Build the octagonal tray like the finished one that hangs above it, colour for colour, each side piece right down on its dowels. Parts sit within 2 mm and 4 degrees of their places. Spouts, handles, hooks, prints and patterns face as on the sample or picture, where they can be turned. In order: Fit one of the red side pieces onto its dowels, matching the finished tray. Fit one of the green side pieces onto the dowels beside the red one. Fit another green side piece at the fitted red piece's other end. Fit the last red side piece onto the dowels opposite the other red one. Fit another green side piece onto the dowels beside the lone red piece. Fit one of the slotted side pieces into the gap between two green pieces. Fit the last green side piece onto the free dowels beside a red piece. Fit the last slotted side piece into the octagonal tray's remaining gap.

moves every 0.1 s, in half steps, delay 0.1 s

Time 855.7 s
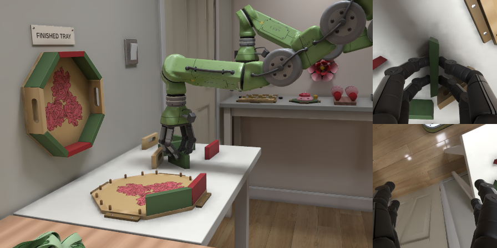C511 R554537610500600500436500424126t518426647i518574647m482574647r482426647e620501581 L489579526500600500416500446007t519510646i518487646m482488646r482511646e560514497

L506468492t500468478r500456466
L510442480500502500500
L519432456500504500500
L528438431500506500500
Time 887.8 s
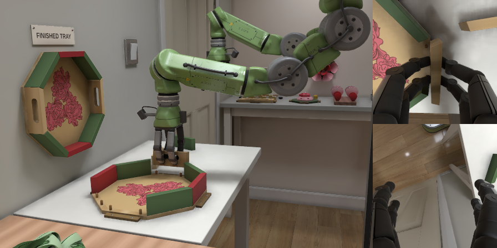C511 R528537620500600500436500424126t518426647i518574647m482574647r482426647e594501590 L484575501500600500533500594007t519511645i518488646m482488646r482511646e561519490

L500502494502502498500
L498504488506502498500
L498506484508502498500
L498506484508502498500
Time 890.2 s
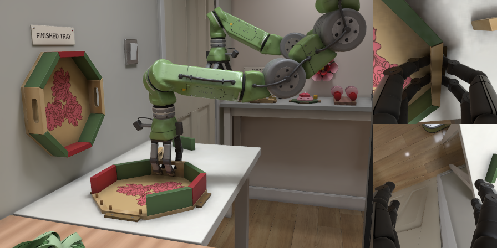C511 R528537620500600500436500424126t518426647i518574647m482574647r482426647e594501590 L483581496503600507535492593015t519515645i518484646m482484646r482516646e558520488

L502460500i500495501r500505501
L502444500
L502444508
L502454520498502500500
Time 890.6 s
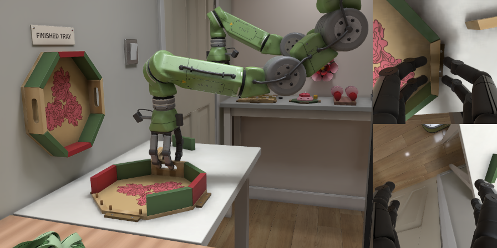C511 R528537620500600500436500424126t518426647i518574647m482574647r482426647e594501590 L483571497503600507535492593026t519521646i518479647m482479646r482521647e558517488

L507472546498508500500m500500501
L510486572498510500500
L514496596498514500500
L515498610498516500500
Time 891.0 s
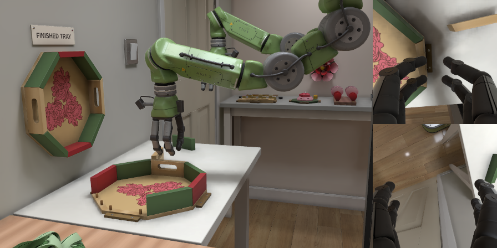C511 R528537620500600500436500424126t518426647i518574647m482574647r482426647e594501590 L484568508503600505540494592026t519521646i518479647m482479647r482521647e558516492

L515500616498516502500
L515498616498516502500
L515498616500518502500
L515498616500518502500
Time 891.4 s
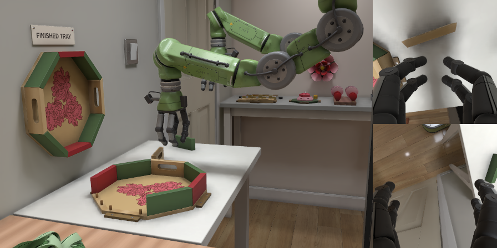C511 R528537620500600500436500424126t518426647i518574647m482574647r482426647e594501590 L487568532503600502551497586026t519521646i518479647m482479647r482521647e555515501

L515500616500516502500
L515498616500516502500
L515498616500516502500
L515500612500516504500
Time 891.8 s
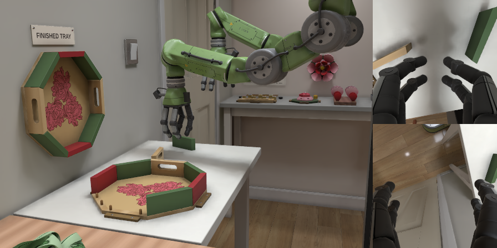C511 R528537620500600500436500424126t518426647i518574647m482574647r482426647e594501590 L490568556502600501561498579026t519521646i518479647m482479647r482521647e550512512

L514508596500514504500
L512514574500512502500
L507514544
L502512520502504500500
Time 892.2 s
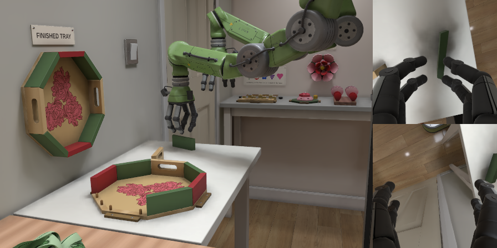C511 R528537620500600500436500424126t518426647i518574647m482574647r482426647e594501590 L492570575500600499568500573026t519521646i518479647m482479647r482521647e548509522

L500506506
hold
hold
hold
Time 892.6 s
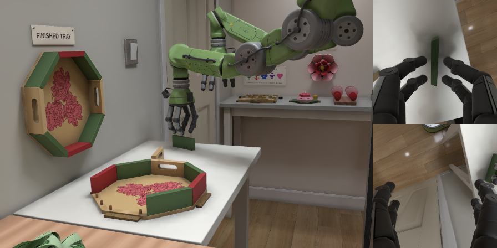C511 R528537620500600500436500424126t518426647i518574647m482574647r482426647e594501590 L492571576500600500569500573026t519521646i518479647m482479647r482521647e547509523

hold
hold
L502500496
hold
hold
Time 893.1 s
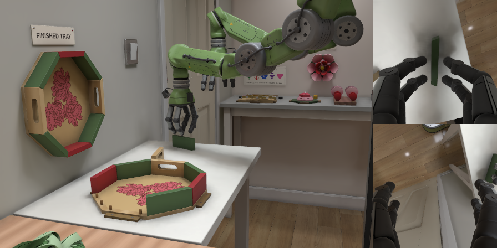C511 R528537620500600500436500424126t518426647i518574647m482574647r482426647e594501590 L492571576500600500569500573026t519521646i518479647m482479647r482521647e548509522

hold
L502504498t500496501i500505500m500506500r500494500
L502514498500500502500
L502530498t500495500i500505500m500506500r500494500
L502538498t500494500i500505500m500506500r500494500
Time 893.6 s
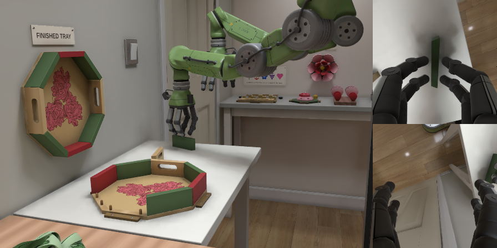C511 R528537620500600500436500424126t518426647i518574647m482574647r482426647e594501590 L492575576500600500569500573017t519517647i518483647m482484647r482515647e548510522

L502534498t500494500i500505500m500506500r500494500
L500522498t500494500i500505500m500502500r500499500
L502512498t500493497i500509496m500511495r500490495
Lt500480489i500528484m500530483r500471483
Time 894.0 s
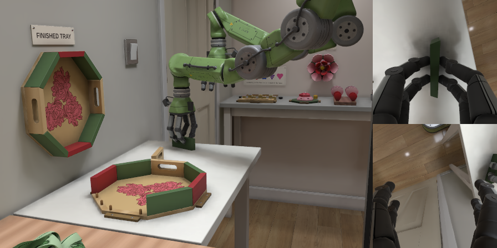C511 R528537620500600500436500424126t518426647i518574647m482574647r482426647e594501590 L492579576499600500569500572010t519512647i518486647m482487647r482513647e548511523

L502498496t500469480i500542470m500544468r500457469
L502484496t500467477i500546465m500547463r500454464
L498460490500496500500t500468478m500546464r500454465
L494442480500488500500r500455466
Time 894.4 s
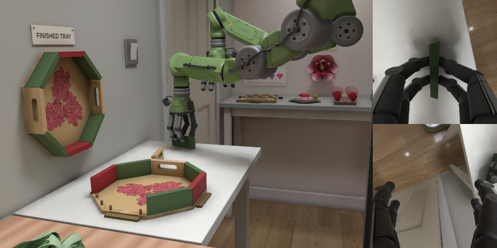C511 R528537620500600500436500424126t518426647i518574647m482574647r482426647e594501590 L492576576500600500568500573007t519510645i518487646m482488646r482511646e548511522

L485436456500472500500
L476442433500458500500
L466460411500444500500
L460478397500436498500
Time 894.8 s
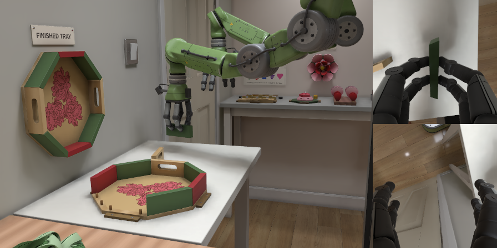C511 R528537620500600500436500424126t518426647i518574647m482574647r482426647e594501590 L487565563499600501546500589007t519510645i518487646m482488646r482511646e548511515

L455492391500432498500
L455498391498430500500
L455498391498430500500
L457498391498432500500
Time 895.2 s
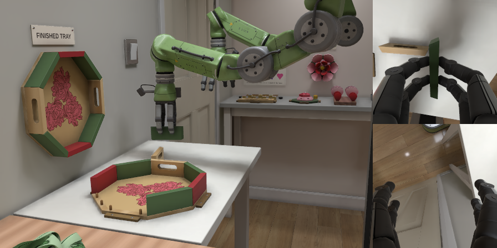C511 R528537620500600500436500424126t518426647i518574647m482574647r482426647e594501590 L476564538500600500491500600007t519510645i518487646m482488646r482511646e546513506

L458498393498432500500
L458500393498432500500
L458500393500432500500
L458500393500432500500
